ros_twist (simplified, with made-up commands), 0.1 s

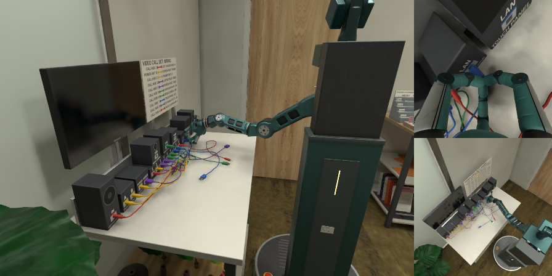R 252 698 30, 10 59 -80, 17 -80 -58, 0, tips 0 -6 135, 8 5 138, -9 5 138. Base. Camera -993 283 535, 91 22 -35, 23 -97 -1

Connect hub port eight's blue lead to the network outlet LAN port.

twist: {linear: {x: 0.000, y: 0.019, z: 0.003}, angular: {x: 0.00, y: 0.00, z: 0.00}}
gripper: {position: 0.007}
thumb: {thumb_x: 0.000, thumb_y: 0.000, thumb_z: 0.000}
index: {index_x: 0.000, index_y: 0.000, index_z: 0.000}
middle: {middle_x: 0.000, middle_y: 0.000, middle_z: 0.000}
cmd_vel: {linear: {x: 0.000, y: 0.000}, angular: {z: 0.00}}
